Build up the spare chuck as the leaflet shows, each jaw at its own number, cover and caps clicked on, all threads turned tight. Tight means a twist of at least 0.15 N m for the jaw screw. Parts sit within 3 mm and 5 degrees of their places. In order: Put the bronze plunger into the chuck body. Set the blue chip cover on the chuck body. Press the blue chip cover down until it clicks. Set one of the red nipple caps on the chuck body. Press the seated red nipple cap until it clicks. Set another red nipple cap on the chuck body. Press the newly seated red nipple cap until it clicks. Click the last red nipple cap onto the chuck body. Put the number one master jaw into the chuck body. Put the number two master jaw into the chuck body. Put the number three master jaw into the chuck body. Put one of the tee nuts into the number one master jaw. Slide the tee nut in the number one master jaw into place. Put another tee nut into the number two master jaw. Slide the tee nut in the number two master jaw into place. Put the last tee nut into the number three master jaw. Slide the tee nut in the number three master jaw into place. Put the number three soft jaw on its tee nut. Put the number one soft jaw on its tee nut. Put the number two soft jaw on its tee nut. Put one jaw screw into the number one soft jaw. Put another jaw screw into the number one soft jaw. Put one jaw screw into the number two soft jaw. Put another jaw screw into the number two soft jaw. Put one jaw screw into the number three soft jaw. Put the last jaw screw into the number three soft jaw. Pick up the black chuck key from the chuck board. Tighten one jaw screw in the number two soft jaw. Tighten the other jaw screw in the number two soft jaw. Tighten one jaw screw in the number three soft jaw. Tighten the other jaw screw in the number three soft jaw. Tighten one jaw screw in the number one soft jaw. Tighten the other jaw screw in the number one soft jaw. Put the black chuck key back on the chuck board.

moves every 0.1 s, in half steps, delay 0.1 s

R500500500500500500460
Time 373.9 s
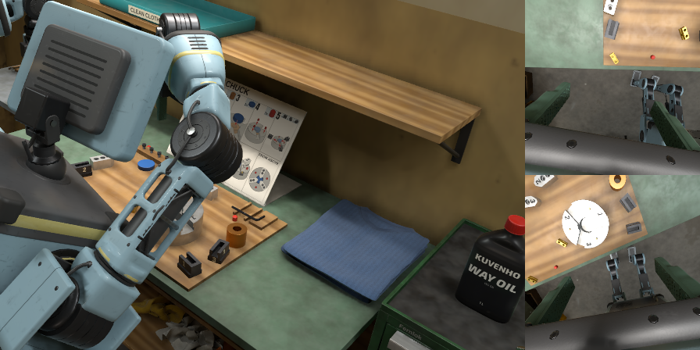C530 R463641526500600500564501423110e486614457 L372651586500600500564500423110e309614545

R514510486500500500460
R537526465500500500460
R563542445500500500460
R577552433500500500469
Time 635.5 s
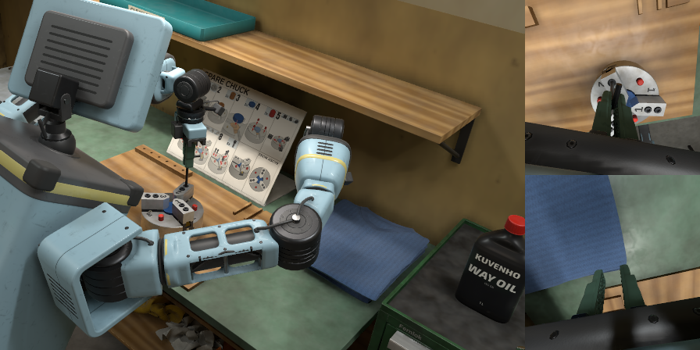C530 R546690531500600500435500424022e529657459 L468685565500600500534500406006e395636588

L500502498500570500500
L500502498500560500500
L500502498500558500500
L500502498498558500500e498508504
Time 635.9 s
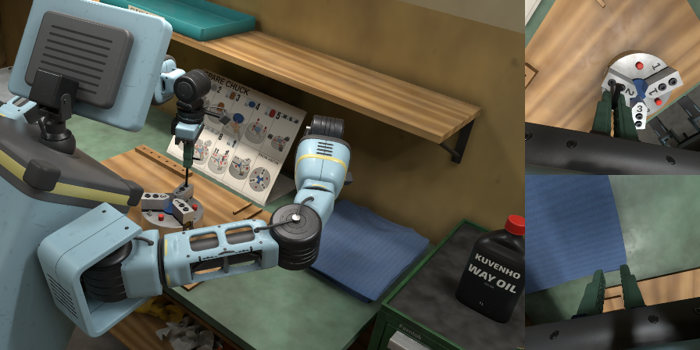C530 R546690531500600500435500424022e529657459 L468685565500600500482500402006e396640589

L500502498498558500500
L500502498498558500500
L500502498500558500500
L500502498500558498500
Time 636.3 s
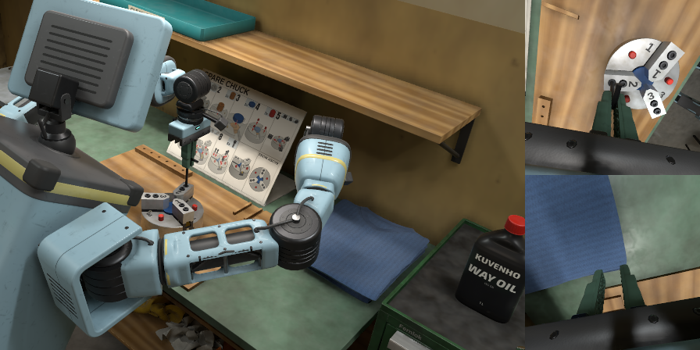C530 R546690531500600500435500424022e529657459 L468685565500600500442500419006e396642590

L500502498498558498500e502506502
L500502498498556500500
L500502498500556500500
L500502496500558500500
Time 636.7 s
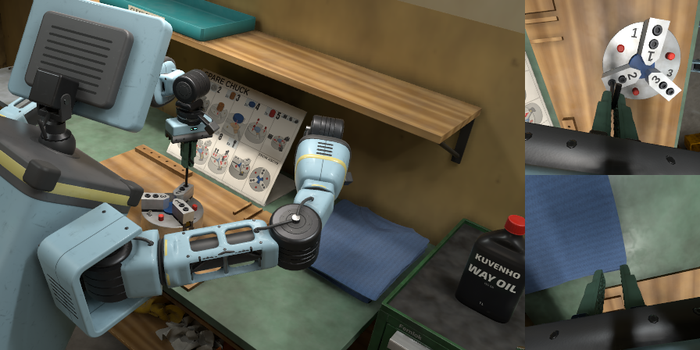C530 R546690531500600500435500424022e529657459 L467685565500600500413500451006e396643591

L500502498498558500500
L498502498498558500500e498508504
L498502498498558500500
L500502498498558500500
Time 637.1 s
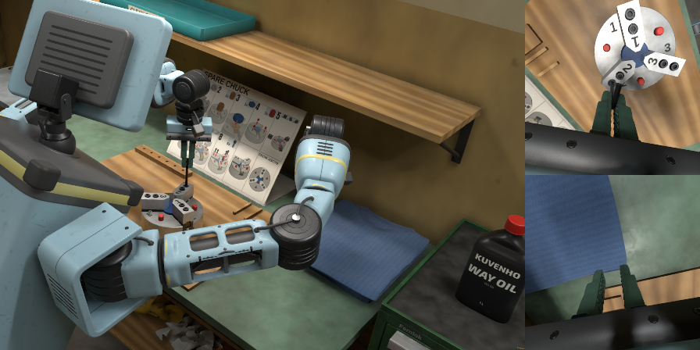C530 R546690531500600500435500424022e529657459 L467685565500600500400500492006e397646591

L500502498498558500500e500506502
L500502498500558500500
L500502498500560500500
L500502500498558500500
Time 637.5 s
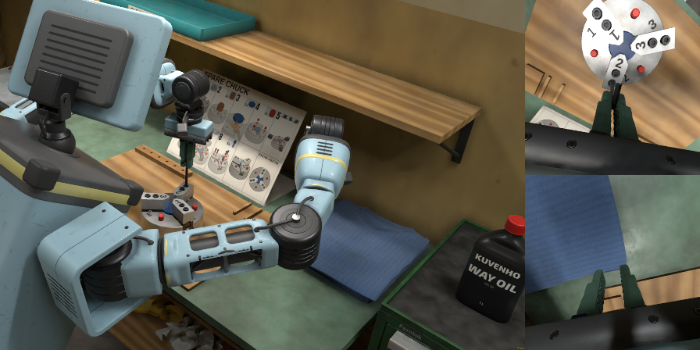C530 R546690531500600500435500424022e529656459 L467685565500600500406500535006e397647591

L500502500498556500500
L500502498500542498500
L500500500500492500500
hold
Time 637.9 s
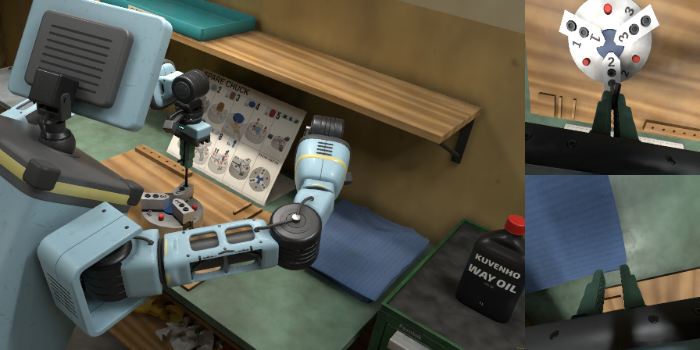C530 R546690531500600500435500424022e529657459 L467685565500600500422500563006e397649592

hold
hold
hold
L500488500e494484498
L500478500500494498500e496470494
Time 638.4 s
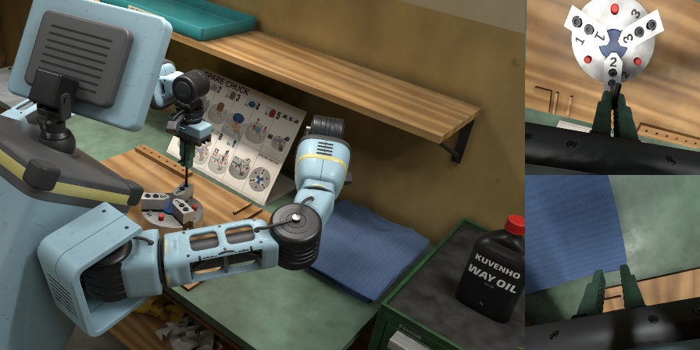C530 R547690531500600500435500424022e529657459 L467685565499600500417500556006e398649592

L500478500500484498500e492468494
L500486500500468500500e494474494
L500494500500438500500e496482496
L500498498500408500500
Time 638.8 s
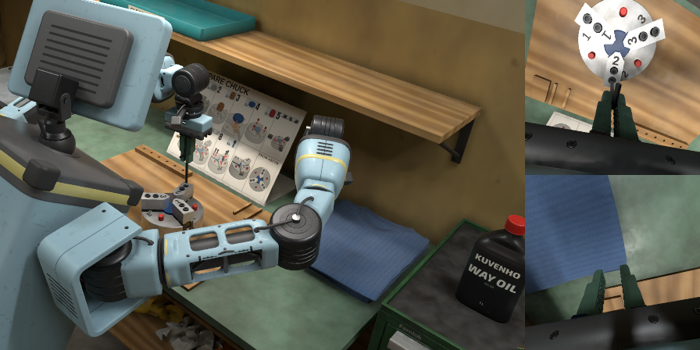C530 R546690531500600500435500424022e529657459 L467681565500600500408500539006e396643591

L498500498500396500500
L498498498500394500500e494478494
L498500498500394502500
L498500498500394502500
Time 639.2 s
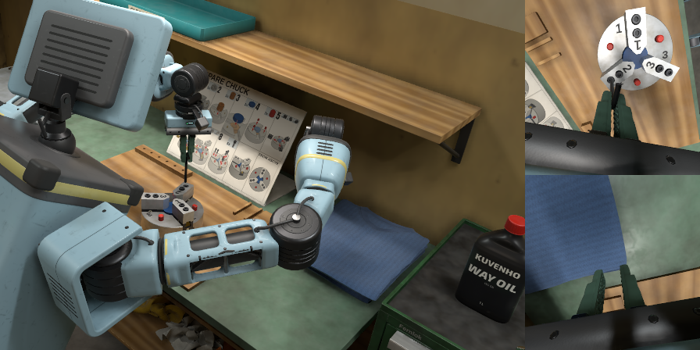C530 R546691531500600500435500424022e529657459 L466681565500600500407500464006e395640590

L498500500500394500500e490480496
L496500500500392500500
L496500500500394500500
L498500500500398500500
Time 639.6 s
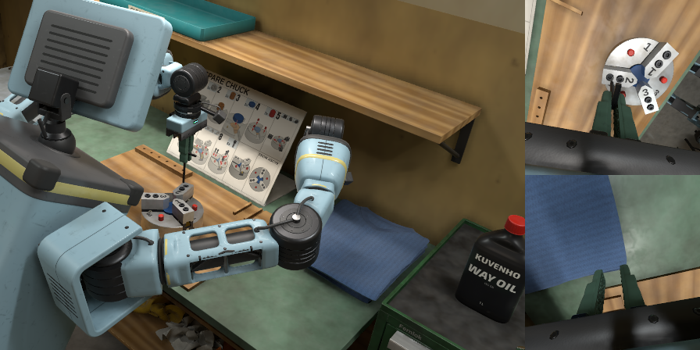C530 R546690531500600500435500424022e529656459 L466681564500600500461500408006e394635589

L498500500500398500500
L496500500500394500500e492480494
L496500502500392500500
L496500502500394500500e492476490
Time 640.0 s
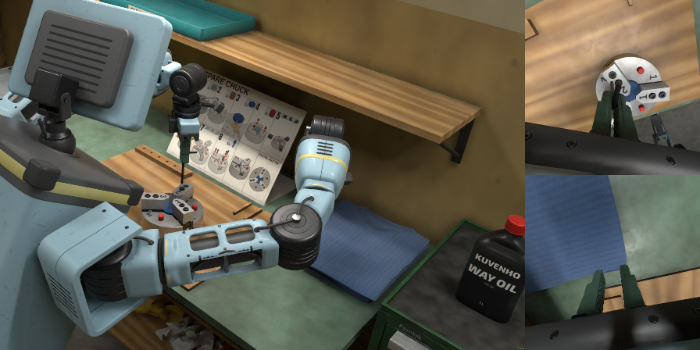C530 R547690531500600500435500424022e529656459 L465681564500600500538500407006e392632588

L494500500500394500500
L494498498500394500500e490472488
L496500500500392500500
L498500500500394500500
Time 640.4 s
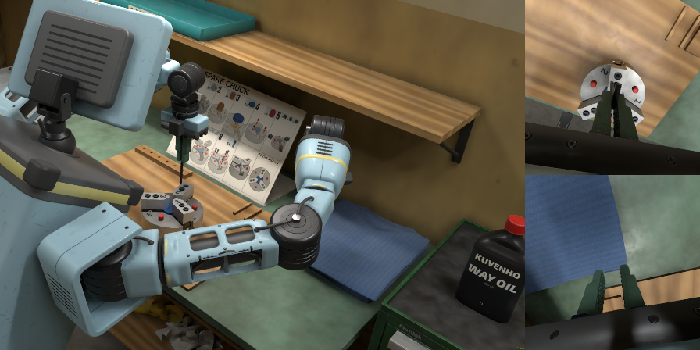C530 R546690531500600500435500424022e529656459 L464681564500600500593500463006e390627586

L498502500500412500500e496496498
L498502500500432500500e498510508
L500504500500460500500
hold
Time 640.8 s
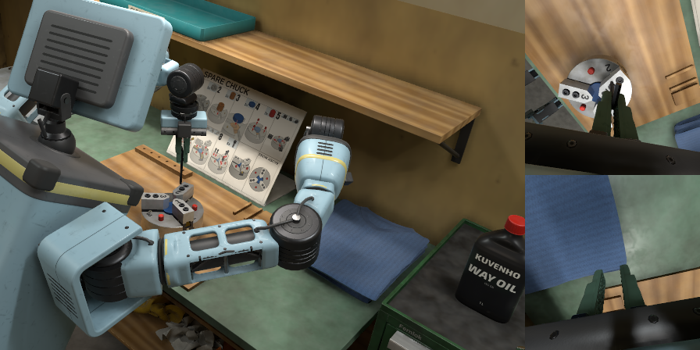C530 R547690531500600500435500424022e529657459 L464681564500600500598500522006e390626585

L500500500
L500500500500500500500
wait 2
L502500492
L506502484
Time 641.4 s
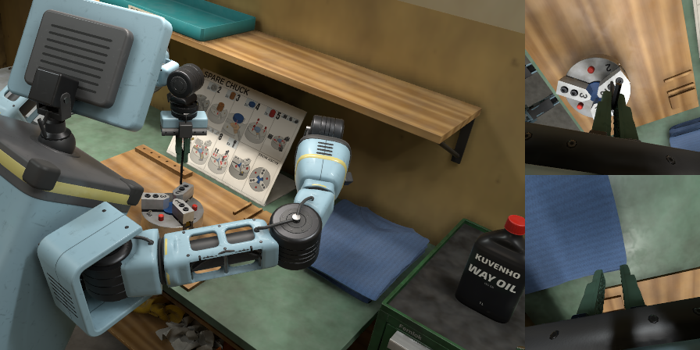C530 R546690531500600500435500424022e529656459 L464681565500600500597500525006e390626585

L506500484
L504500490
hold
L500502500
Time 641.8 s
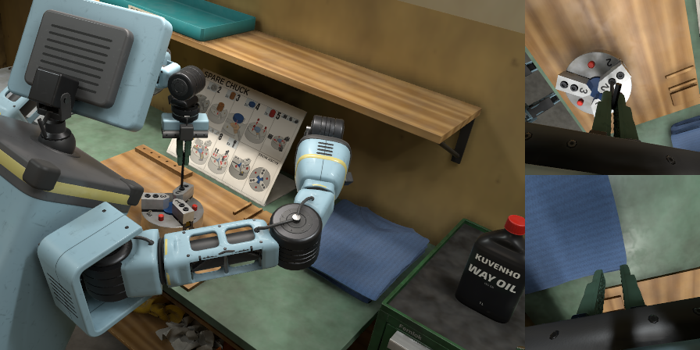C530 R547690531500600500435500424022e529656459 L465682562500600500597500524006e391626584

L500506502
L500508500
L500506500500510500500
L500504500500520500500
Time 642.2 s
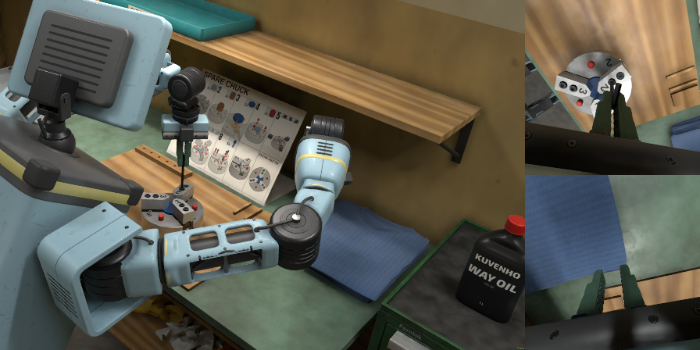C530 R547690531500600500435500424022e529656459 L465683562500600500597500524006e392626584

L500504500500516500500
hold
hold
hold
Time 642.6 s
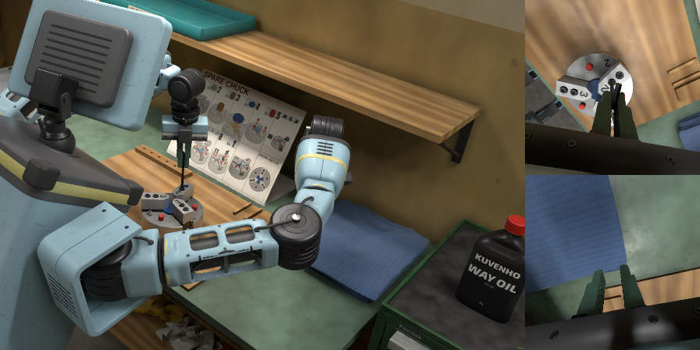C530 R547690531500600500435500424022e529656459 L465683562500600500599500515006e392627585

L502498500500548500500
L502500500500596500500e506522510
L504502500498612500500
L504502500498614500500e508526510
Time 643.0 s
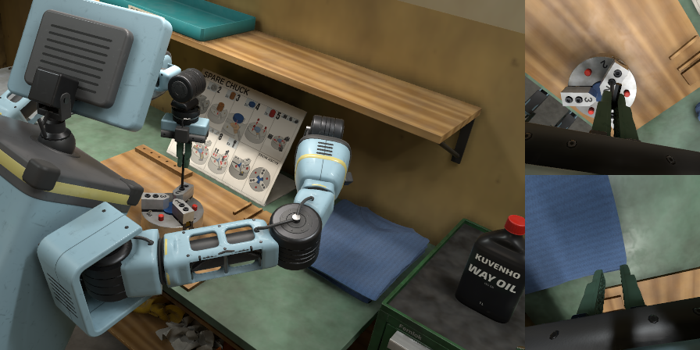C530 R546690531500600500435500424022e529656459 L465683562500600500598500480006e392630586

L502502498500614500500
L502502496500614498500
L502502496500614500500e508524508
L502502496500614500500
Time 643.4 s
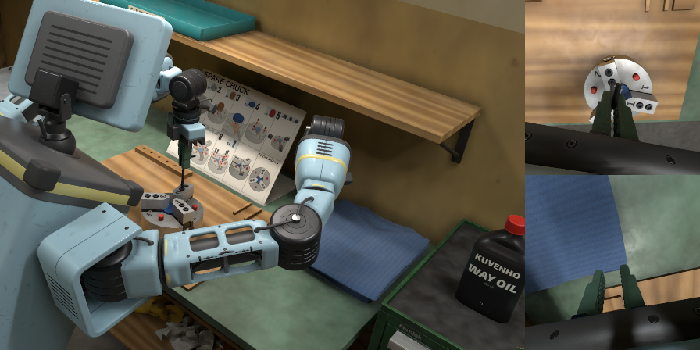C530 R546690531500600500435500424022e529657459 L466683561500600500550500413006e394636588

L500502496500612500500e506520506
L500502496500612500500
L500502498498614500500e504520506
L500502498498614500500
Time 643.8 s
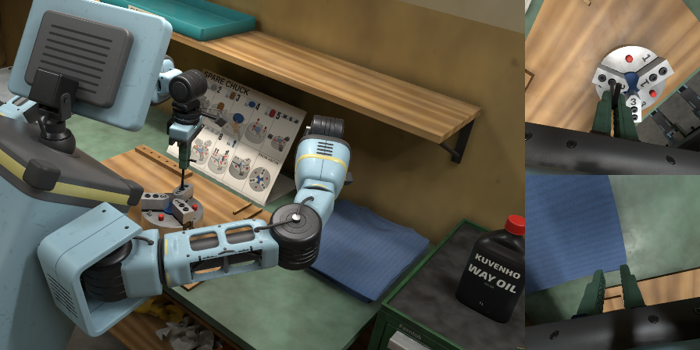C530 R546690531500600500435500424022e529656459 L466683561500600500467500406006e396640590

L498502498500612498500
L498502498500612498500e500516506
L498502498498614500500
L498502498500614500500
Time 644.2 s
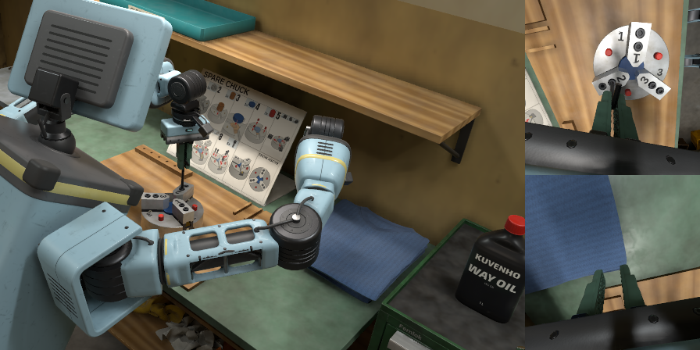C530 R546690531500600500435500424022e529656459 L465684560500600500407500462006e397644591

L496502500500614498500e498514506
L496502500498612498500
L498502502498612500500
L498502502500614500500e504514502
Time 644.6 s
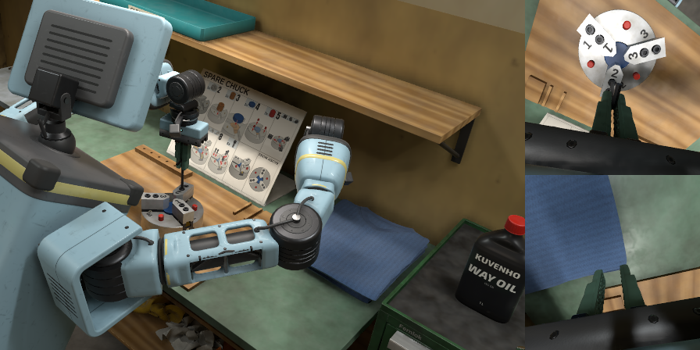C530 R546690531500600500435500424022e529656459 L465684560500600500411500545006e397648592

L500502502500614500500
L500502502500614500500
L500502502500614500500e502514502
L500502504498606498500
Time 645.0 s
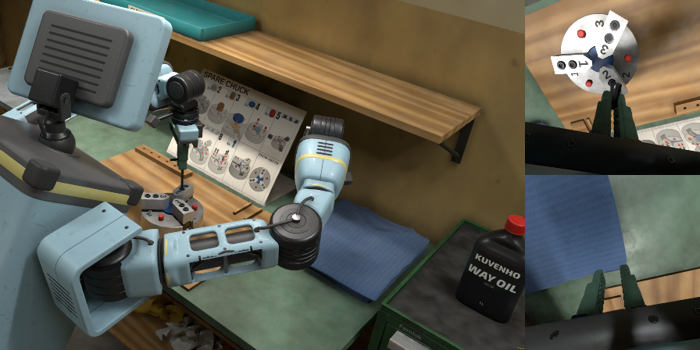C530 R546690531500600500435500424022e529656459 L464684561500600500475500597006e398651592

L500502502498566498500
L500502500500524500500
hold
hold
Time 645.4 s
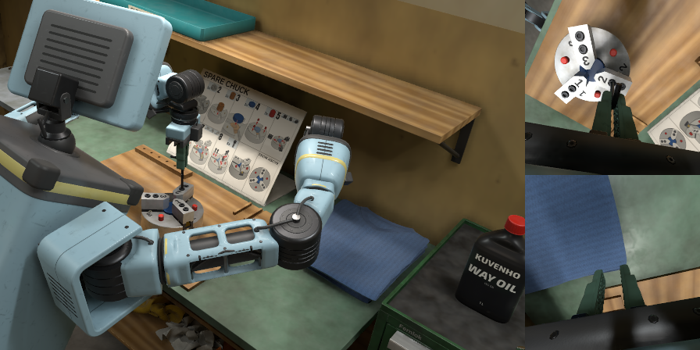C530 R546690531500600500435500424022e529656459 L464684561500600500526500597006e398653593

L500492500500498500500e498486498
L500486500500494500500e494478498
L500486500500484500500e494480498
L500492500500468500500
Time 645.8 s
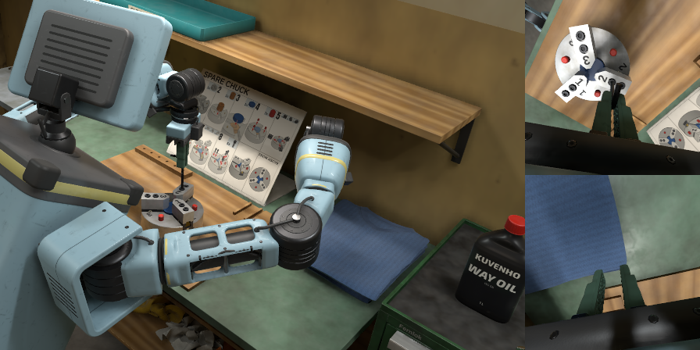C530 R547690531500600500435500424022e529656459 L464683561500600500524500597006e398651592

L500496500500434500500
L500498498500404500500e496486498
L500500496500388500500
L502500496500382500500e496480496
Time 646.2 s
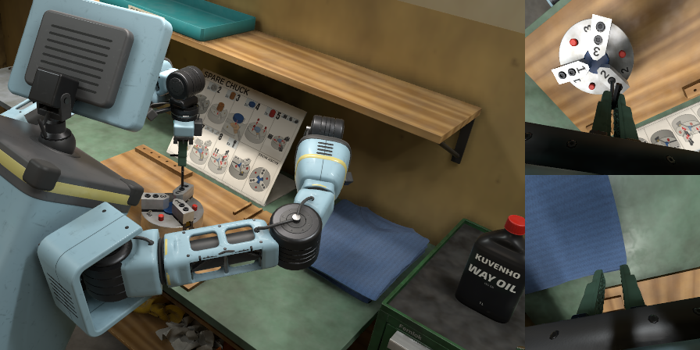C530 R547690531500600500435500424022e529657459 L464682561500600500478500598006e397648592

L502500496500382500500
L502500498500382500500
L502500498500382502500e498482494
L504500498498380500500
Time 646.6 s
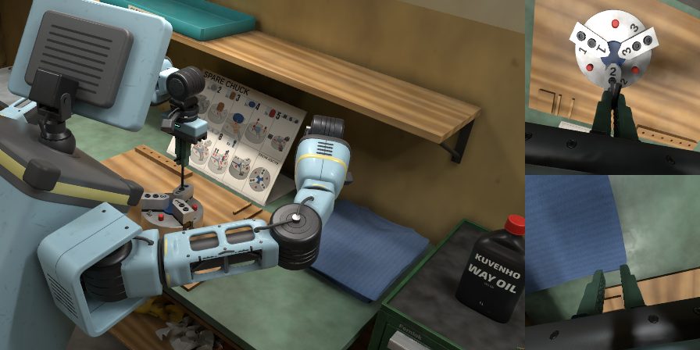C530 R546690531500600500435500424022e529657459 L465682560500600500410500545006e396645591

L504500500500382500500e496478494
L504500502500382502500
L504500502500382500500e496476492
L502502502500380500500
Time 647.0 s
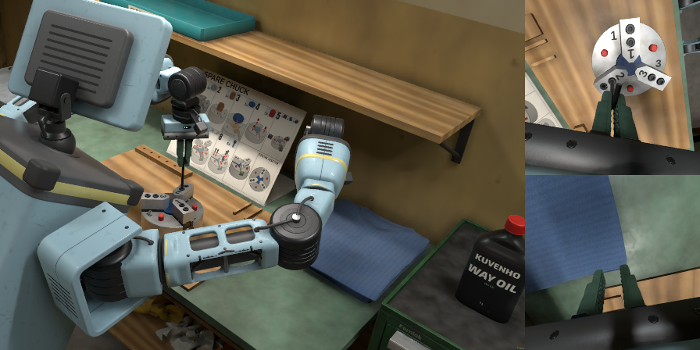C530 R546690531500600500435500424022e529656459 L465681560500600500409500458006e396640590

L502498502500380500500e494476492
L502498502500382500500
L502500504500380500500e494474490
L500502504500380500500
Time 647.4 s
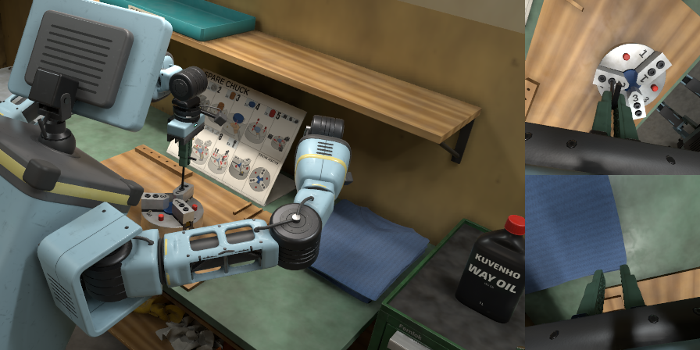C530 R546690531500600500435500424022e529656459 L466681561500600500476500403006e395635588

L498500504500380500500e492474490
L498500502500380500500
L498500502500382500500e492470486
L498500502500382500500
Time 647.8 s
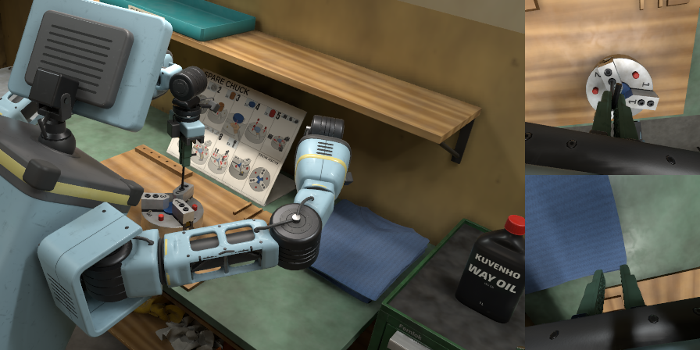C530 R546690531500600500435500424022e529657459 L466682561500600500561500421006e393630586

L498498502500380500500e492470484
L496500502500382500500
L496502500500404500500e496494498
L498504498500428500500e500512508
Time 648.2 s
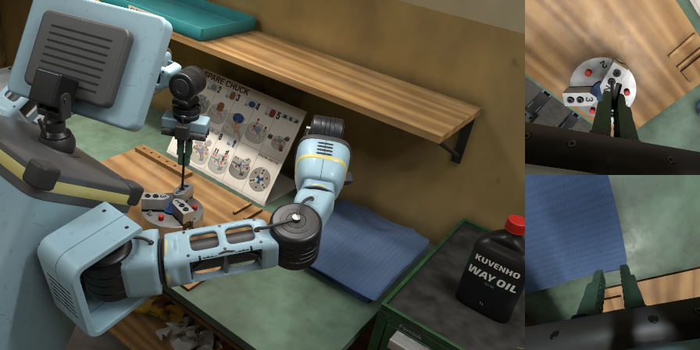C530 R547690531500600500435500424022e529656459 L465682562500600500600500497006e391624583

L500506500500460500500
L500508500
L500506500500504500500
L500506500500512500500
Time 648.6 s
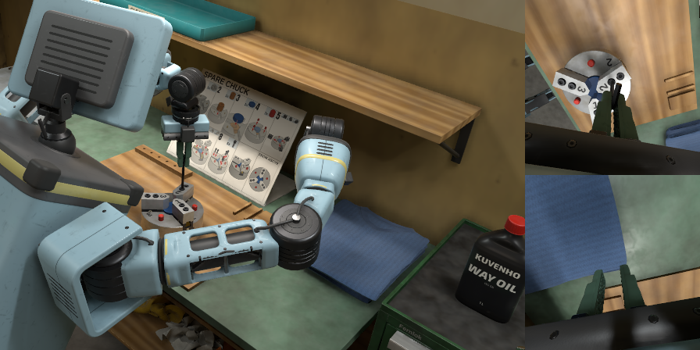C530 R547690531500600500435500424022e529657459 L465683562500600500595500531006e391625584

L500506500498512500500
hold
hold
L500502500500496502500
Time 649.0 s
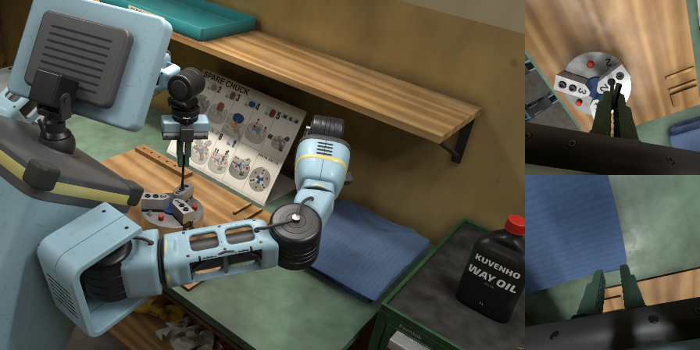C530 R546690531500600500435500424022e529657459 L465683562501600500597499525006e391626584

L500500500500490502500
L500500500500490500500
L500500500500492498500
L498500500500498500500
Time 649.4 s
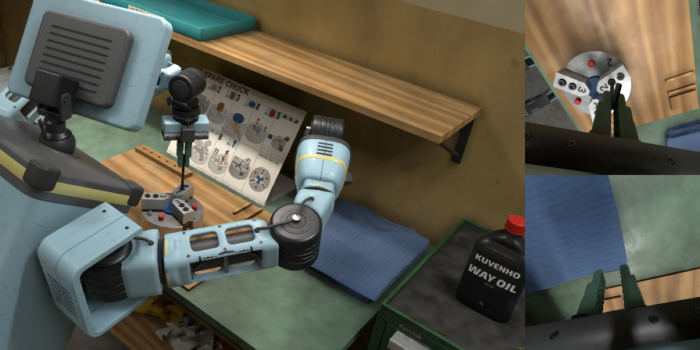C530 R547691531500600500435500424022e529657459 L465683562500600500595500530006e392626584

L498502500500504500500
L500502498500506500500
L500500498500504500500
L500500498500498500500
